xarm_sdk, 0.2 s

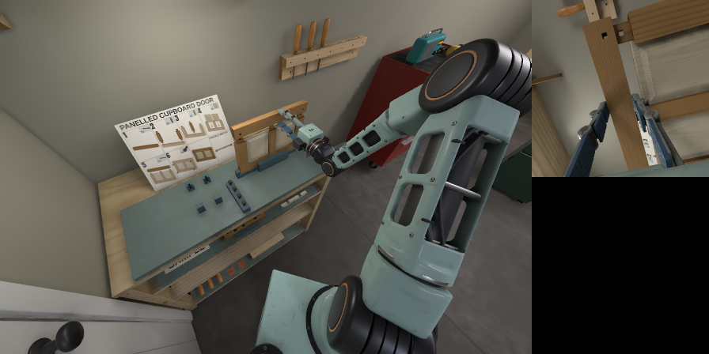R 618 252 1087, 67 74 1, 0 0 -100, 44. Base. Camera -7 154 1525, 60 16 -79, 26 -97 0
arm.set_servo_cartesian([618.4, 252.2, 1087.4, -89.7, 0.1, -42.0])
arm.set_gripper_position(272)
base.move(0.0, 0.0, 0.0)

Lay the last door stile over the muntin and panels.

arm.set_servo_cartesian([618.4, 252.2, 1082.4, -89.6, 0.1, -42.1])
arm.set_gripper_position(213)
base.move(-0.2, 0.1, 0.0)
